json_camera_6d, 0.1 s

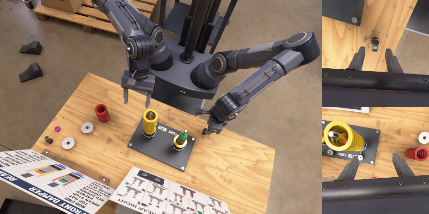R -92 -19 767, -14 75 65, -99 -17 -1, 71. L 221 94 920, -9 45 89, 21 -87 45, 42. Base. Camera 916, 8 -45 -89
{"right": {"position": [-0.092, -0.019, 0.767], "rotation": [-0.103, 0.642, -0.760, -0.985, -0.170, -0.010], "gripper": 0.071}, "left": {"position": [0.221, 0.094, 0.920], "rotation": [-0.973, -0.229, 0.022, 0.214, -0.865, 0.454], "gripper": 0.042}, "base": [0.000, 0.000, 0.000]}

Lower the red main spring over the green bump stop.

{"right": {"position": [-0.137, -0.015, 0.788], "rotation": [-0.126, 0.641, -0.757, -0.982, -0.188, 0.005], "gripper": 0.071}, "left": {"position": [0.221, 0.094, 0.920], "rotation": [-0.973, -0.229, 0.023, 0.214, -0.865, 0.454], "gripper": 0.042}, "base": [0.000, 0.000, 0.000]}
